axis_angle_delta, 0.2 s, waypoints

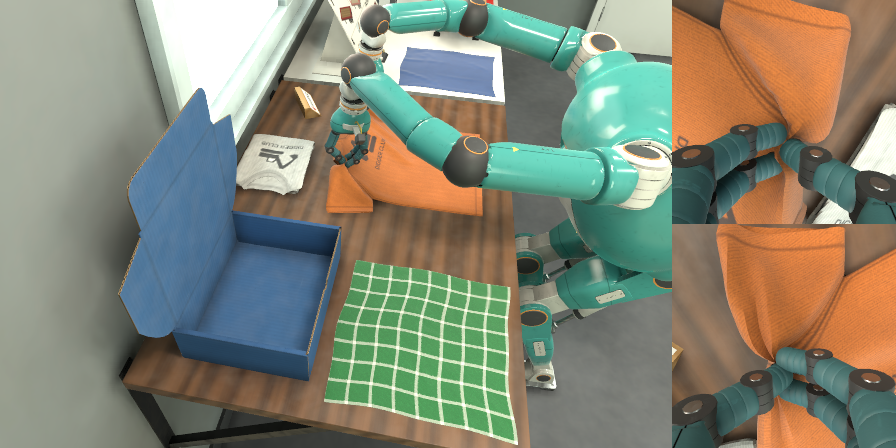R 670 -115 78, 9 0 -100, -91 40 -9, 0, tips 0 -3 142, 12 3 144, -12 3 143. L 670 128 78, 10 0 -100, 91 40 9, 0, tips 0 6 142, 12 -6 144, -12 -7 144. Base. Camera 514 1051 825, 13 -68 -72, -98 -20 1

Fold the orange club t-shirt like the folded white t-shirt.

right position: -0.2 0.1 1.7; rotation: 0.00 -1.00 0.00 2.5; thumb: 0.0 2.3 -1.6; index: 0.0 -1.8 -1.0; middle: 0.0 -1.6 -0.9
left position: -0.2 0.1 1.7; rotation: 0.00 -1.00 0.00 2.5; thumb: 0.0 -2.5 -1.6; index: 0.0 1.9 -1.1; middle: 0.0 2.0 -1.1
base: 0.0 0.0 0.0
